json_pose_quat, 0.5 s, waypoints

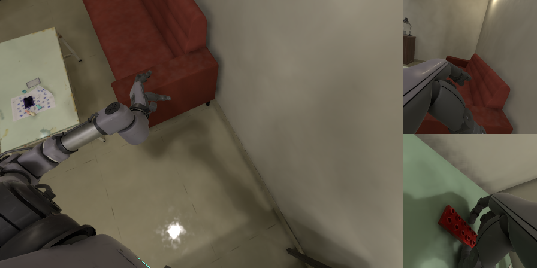R 79 -872 1, -38 -20 -90, 30 -95 9, 24, tips 15 19 108, 23 73 109, 5 43 74, -11 40 66, -27 38 60. L 462 400 246, 83 -5 -56, -23 -94 -25, 96, tips 15 12 123, 26 -106 124, 5 -106 125, -16 -106 122, -40 -102 103. Base. Camera 206 31 832, 30 20 -93, 56 -83 0
{"right": {"position": [0.079, -0.872, 0.001], "rotation": [0.074, 0.966, 0.139, -0.205], "gripper": 0.024, "thumb": [0.015, 0.019, 0.108], "index": [0.023, 0.073, 0.109], "middle": [0.005, 0.043, 0.074], "ring": [-0.011, 0.040, 0.066], "little": [-0.027, 0.038, 0.060]}, "left": {"position": [0.462, 0.400, 0.246], "rotation": [0.057, -0.868, 0.164, -0.465], "gripper": 0.096, "thumb": [0.015, 0.012, 0.123], "index": [0.026, -0.106, 0.124], "middle": [0.005, -0.106, 0.125], "ring": [-0.016, -0.106, 0.122], "little": [-0.040, -0.102, 0.103]}, "base": [0.000, 0.000, 0.000]}

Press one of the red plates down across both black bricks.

{"right": {"position": [0.079, -0.870, -0.001], "rotation": [0.074, 0.966, 0.138, -0.205], "gripper": 0.014, "thumb": [0.016, 0.025, 0.109], "index": [0.023, 0.065, 0.109], "ring": [-0.011, 0.040, 0.067], "little": [-0.027, 0.037, 0.060]}, "left": {"position": [0.462, 0.401, 0.247], "index": [0.026, -0.105, 0.124]}}
